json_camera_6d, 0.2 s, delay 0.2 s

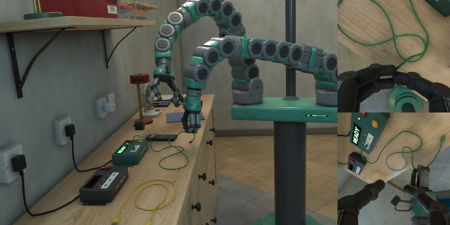R -15 -56 1476, 5 90 -43, 87 17 46, 67, tips 0 -24 146, 12 96 134, -12 24 147. L 78 81 1439, -12 98 17, -40 -21 90, 0, tips 0 7 129, 12 -4 130, -12 -5 130. Camera 1279, -8 -97 -22
{"right": {"position": [-0.015, -0.056, 1.476], "rotation": [-0.486, 0.397, 0.779, 0.873, 0.170, 0.458], "gripper": 0.067, "thumb": [0.000, -0.024, 0.146], "index": [0.012, 0.096, 0.134], "middle": [-0.012, 0.024, 0.147]}, "left": {"position": [0.078, 0.081, 1.439], "rotation": [-0.911, -0.035, -0.411, -0.395, -0.206, 0.895], "gripper": 0.000, "thumb": [0.000, 0.007, 0.129], "index": [0.012, -0.004, 0.130], "middle": [-0.012, -0.005, 0.130]}}

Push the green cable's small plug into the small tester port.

{"right": {"position": [-0.015, -0.056, 1.476], "rotation": [-0.486, 0.396, 0.779, 0.873, 0.170, 0.458], "gripper": 0.067, "thumb": [0.000, -0.024, 0.146], "index": [0.012, 0.096, 0.134], "middle": [-0.012, 0.025, 0.146]}, "left": {"position": [0.049, 0.034, 1.393], "rotation": [-0.894, -0.184, -0.408, -0.350, -0.280, 0.894], "gripper": 0.000, "thumb": [0.000, 0.006, 0.128], "index": [0.012, -0.003, 0.129], "middle": [-0.012, -0.005, 0.130]}}
